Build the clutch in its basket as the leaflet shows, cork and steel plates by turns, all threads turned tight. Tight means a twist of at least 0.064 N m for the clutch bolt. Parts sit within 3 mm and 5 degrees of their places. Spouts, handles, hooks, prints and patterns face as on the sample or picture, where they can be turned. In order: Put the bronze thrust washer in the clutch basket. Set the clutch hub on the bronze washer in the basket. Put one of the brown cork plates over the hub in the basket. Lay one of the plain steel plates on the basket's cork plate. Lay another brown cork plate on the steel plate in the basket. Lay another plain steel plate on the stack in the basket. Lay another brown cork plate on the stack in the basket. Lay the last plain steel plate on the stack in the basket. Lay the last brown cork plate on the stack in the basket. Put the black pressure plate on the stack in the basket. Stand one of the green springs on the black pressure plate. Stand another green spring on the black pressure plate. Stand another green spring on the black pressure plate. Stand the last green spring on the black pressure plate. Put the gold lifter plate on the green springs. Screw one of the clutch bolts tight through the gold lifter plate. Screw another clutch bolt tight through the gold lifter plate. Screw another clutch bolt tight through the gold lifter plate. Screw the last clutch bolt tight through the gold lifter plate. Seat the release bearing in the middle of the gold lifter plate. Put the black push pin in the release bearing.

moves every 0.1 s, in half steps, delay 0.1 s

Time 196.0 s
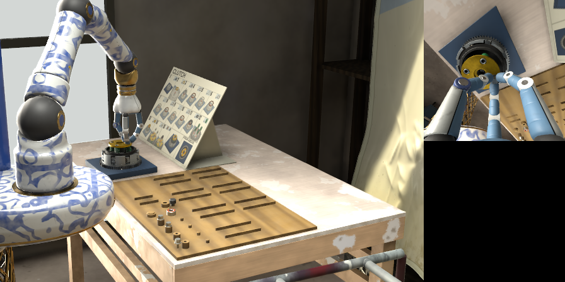C517 R435655757500600500579500439007t500489646i511506646m490506646e409547693

R501502502500608500500
R500502500500608500500
R500502500500608500500
R500502500498602501500t500507496i490494494m510494494
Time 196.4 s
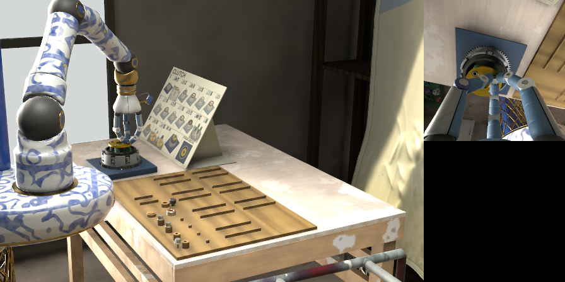C517 R435655757500600500511500401007t500489646i511506646m490506646e403548695

R502502499498564501500t500502499i496498498m503498498
R501502502500524500500t500499500i500501500m499500500
R500502500t500499500i501501500m499501500
R500502500t500498500i502501500m499501500
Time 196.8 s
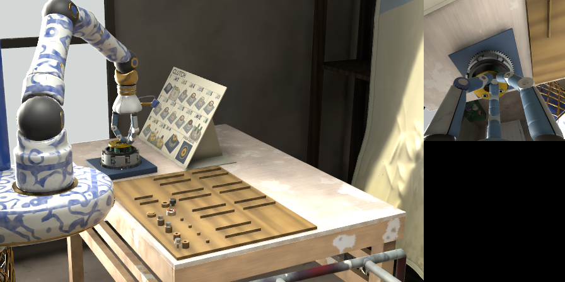C517 R435655757500600500463500407009t500488646i511507646m489506646e399549696

Rt500498500i502501500m498501500
Rt500495500i504502500m496503500
Rt500495500i505502500m495503500
Ri503501500m497502500
hold
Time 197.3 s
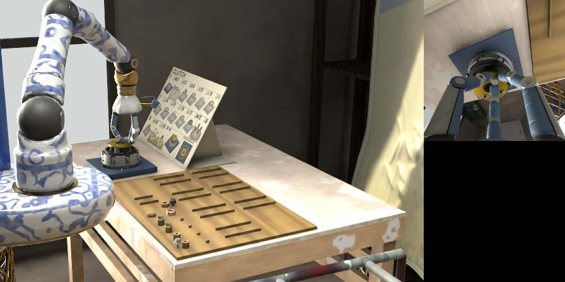C517 R435655757500600500463500407018t500483646i515509646m485509646e400550697

hold
hold
R500498500500456500500
R500496500500410500500
R502496499500392500500
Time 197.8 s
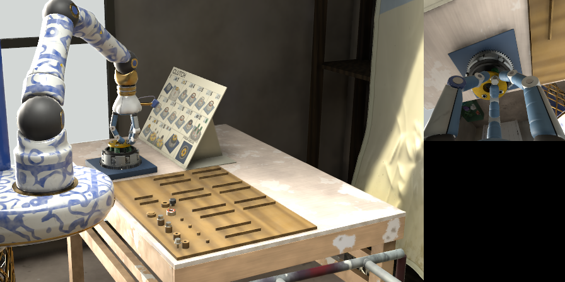C517 R435655757500600500475500403021t500482646i516509646m484509646e400549696

R500496500500392500500
R498496501500392500500
R500498500500390500500
R500500500500390500500
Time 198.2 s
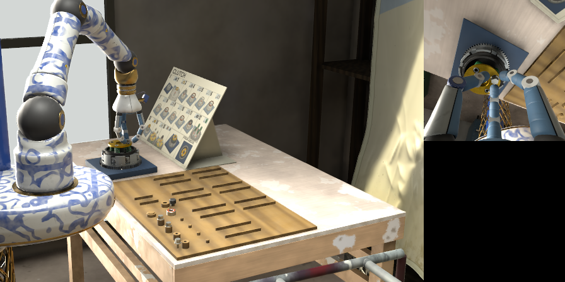C517 R435654757500600500551500414021t500482646i516509646m484509646e406547694

R500500500501392502500
R500498500501392502500
R499498498500392500500
R499498498500392500500
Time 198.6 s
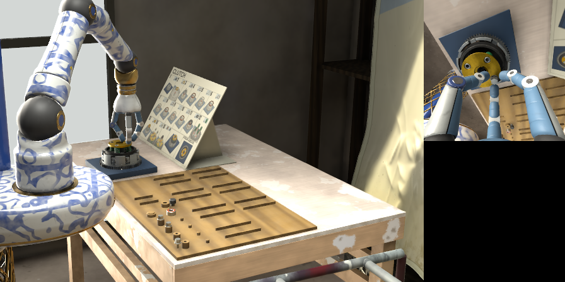C517 R435654757500600500598500478021t500482646i516509646m484509646e413547692

R500498500500390500500
R500500500500390500500
R500500500500392500500
R499500498500392500500
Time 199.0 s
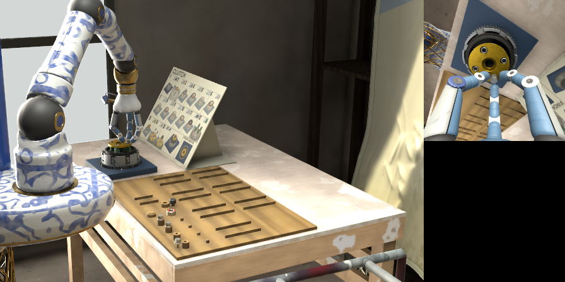C517 R435654757500600500583500555021t500482646i516509646m484509646e419546690

R499498498500392500500
R500500500500392500500
R502500499498392501500
R502500499498392501500
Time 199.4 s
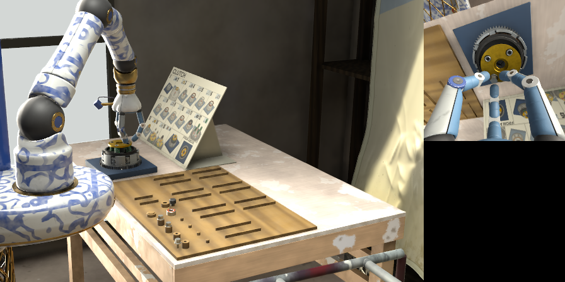C517 R435654757500600500519500598021t500482646i516509646m484509646e425547688

R499498498500392500500
R499498498500390500500
R502500499500390500500
R502500499498392501500
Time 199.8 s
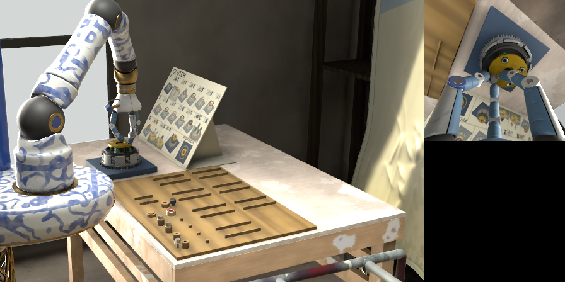C517 R435653757500600500442500582021t500482646i516509646m484509646e431549687

R500498500498392501500
R500498500500392500500
R500500500500392500500
R500500500500390500500
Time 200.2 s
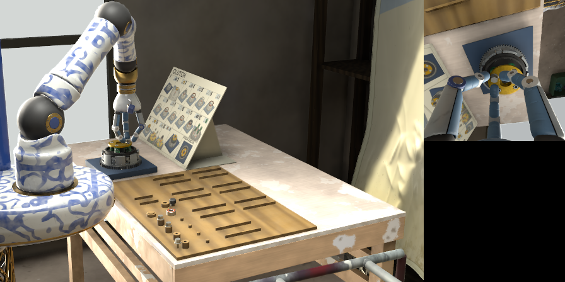C517 R435653757500600500401500516021t500482646i516509646m484509646e437551686

R500502500500390500500t500502500i498499500m502499500
R502502499500392500500t500504500i496498500m504498500
R499502498498392501500t500504500
R500502500498392501500t500504500i496498500m504498500
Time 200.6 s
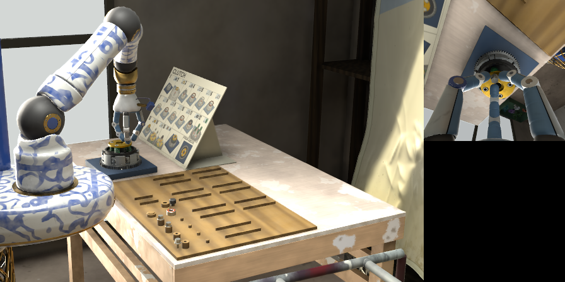C517 R435653757500600500420500440018t500483646i515508646m485509646e443555684

R500502500500398500500t500504500i496498500m504497500
R500502500501436502500t500504500i496498500m504497500
R500500500500482500500t500504500i496498500m499500500
R500500500500540500500t500502499i497498498m504499498
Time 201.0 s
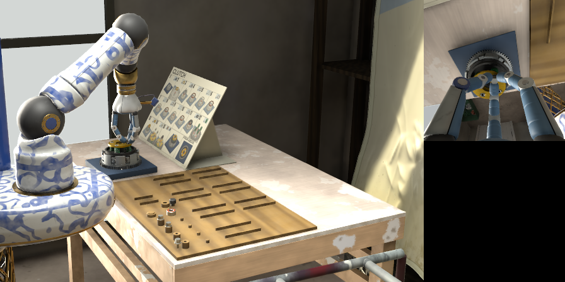C517 R435654757500600500475500403010t500488647i511507647m488506647e448559684

R499500498500586500500t500505497i493496496m508496495
R499500498500606500500t500507495i490494493m512493493
R500500500500610500500i490495494m511493494
R500500500502610499500m510494495
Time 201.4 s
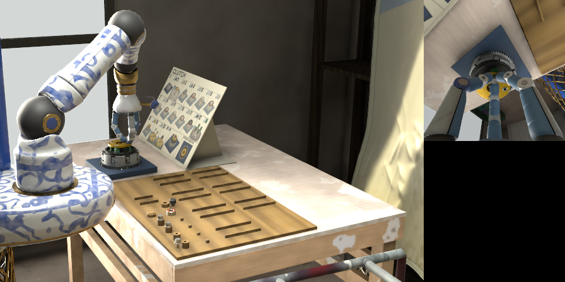C517 R435654757500600500432500427008t500488646i511505646m489506646e444556684

R500500500502610499500t500507497
R500498500500610500500
R500498500500608500500
R500500500500608500500
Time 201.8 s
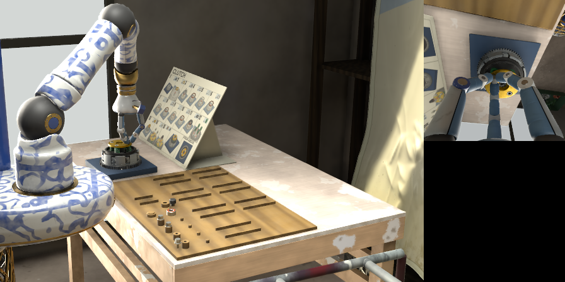C517 R435654757500600500400500499007t500488646i511505646m490506646e438552685

R499500498500610500500
R500500500500610500500
R499500498500608500500
R500500500500608500500
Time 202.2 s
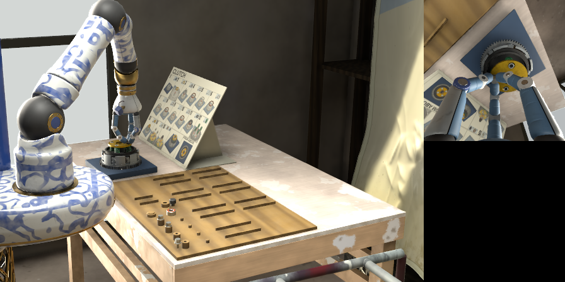C517 R435654757500600500430500571007t500488646i511505646m490506646e432549687

R500500500500610500500
R498500501500610500500i490497495m509493495
R500500500500608500500
R500500500500608500500
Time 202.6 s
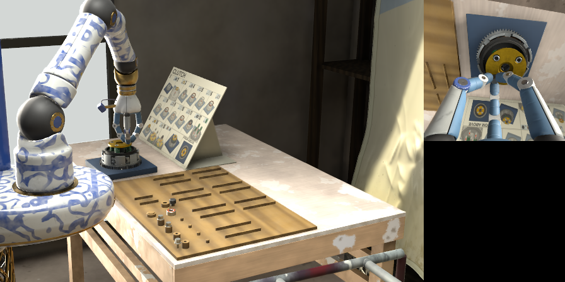C517 R435654757500600500502500600007t500488646i511505646m490506646e426547688

R500500500500610500500
R500500500500610500500
R500500500500608500500
R500500500500608500500
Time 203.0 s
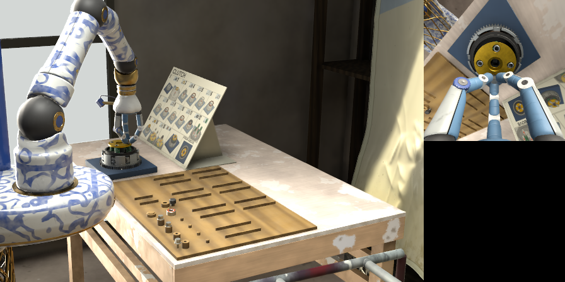C517 R435654757500600500574500568007t500488646i510506646m490506646e419547690

R500500500500610500500
R500500500500610500500
R500502500500608500500
R500502500500608500500
